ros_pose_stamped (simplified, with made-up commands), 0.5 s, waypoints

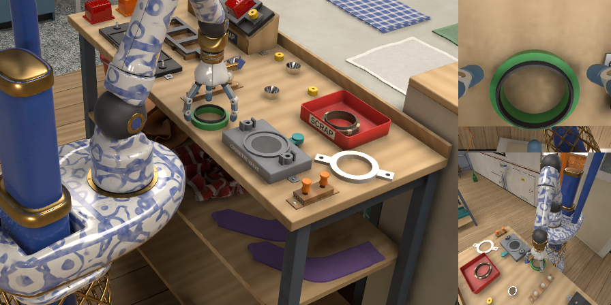R 421 117 35, -1 -1 -100, -62 -79 1, 116, tips 0 -66 147, 58 33 147, -57 33 146. Base. Camera -722 -1158 1099, 57 59 -57, 74 -67 5
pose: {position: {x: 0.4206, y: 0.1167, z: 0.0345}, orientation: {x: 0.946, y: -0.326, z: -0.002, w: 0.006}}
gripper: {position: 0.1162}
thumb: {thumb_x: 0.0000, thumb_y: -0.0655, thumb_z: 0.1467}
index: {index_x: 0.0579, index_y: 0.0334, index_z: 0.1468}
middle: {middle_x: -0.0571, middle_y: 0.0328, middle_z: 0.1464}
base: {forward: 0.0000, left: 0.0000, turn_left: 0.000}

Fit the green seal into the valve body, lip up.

pose: {position: {x: 0.4205, y: 0.1170, z: 0.0223}, orientation: {x: 0.946, y: -0.324, z: 0.000, w: 0.004}}
gripper: {position: 0.0833}
thumb: {thumb_x: 0.0000, thumb_y: -0.0553, thumb_z: 0.1466}
index: {index_x: 0.0507, index_y: 0.0285, index_z: 0.1467}
middle: {middle_x: -0.0480, middle_y: 0.0281, middle_z: 0.1463}
base: {forward: 0.0006, left: -0.0003, turn_left: 0.001}
